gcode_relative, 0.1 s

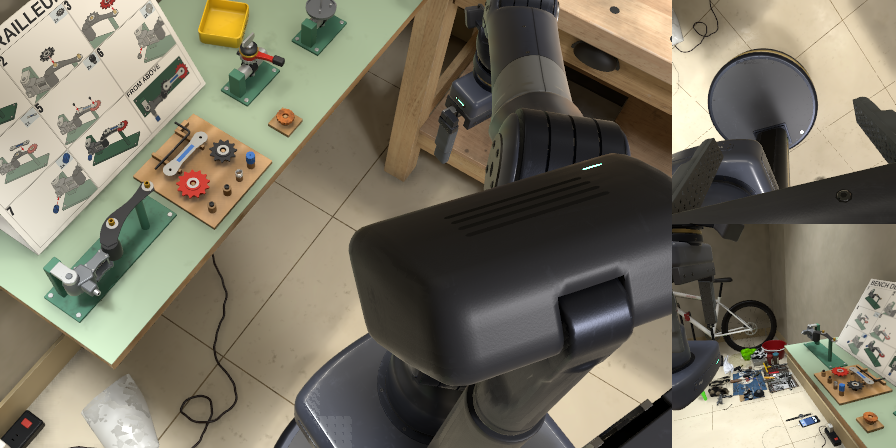R 280 -201 277, 0 0 -100, 0 -100 0, 110. Base. Camera -107 352 1147, 37 -31 -87, -56 -83 6

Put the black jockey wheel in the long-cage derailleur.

G91 G1 X-0.2 Y0.3 Z-13.1
